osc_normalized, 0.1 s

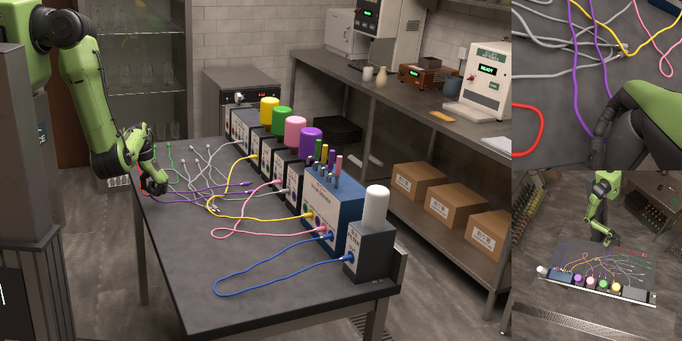R 277 -285 41, -1 34 -94, -13 -93 -34, 0, tips 18 37 107, 19 53 108, 7 44 68, -10 41 61. Base. Camera -1183 -737 845, 90 6 -42, 8 -100 4

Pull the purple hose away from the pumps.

[0.000, 0.000, 0.000, 0.000, 0.000, 0.000, 0.52, -0.007, -0.045, -0.007, -0.007, 0.047, -0.002, 0.000, 0.000, 0.009, 0.000, 0.000, 0.009, 0.000, 0.000, 0.000]
